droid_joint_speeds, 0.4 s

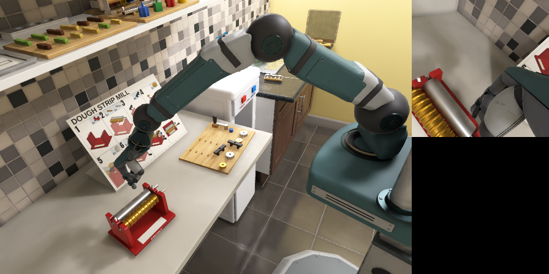R joints -41 49 78 26 23, 545 457 991, -26 9 -96, 91 37 -21, 0, tips 22 44 81, 18 47 124, 6 44 75. Torso joints 722. Base. Camera -51 699 1585, 59 -55 -59, -72 -69 -8

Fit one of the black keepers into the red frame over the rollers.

[0.05, -0.02, 0.37, -0.71, -0.23, 1.00, -0.004, -0.001, 0.000, 0.000, 0.000, 0.000, 0.000, 0.000, 0.000, 0.000, 0.000, 0.000, 0.000]
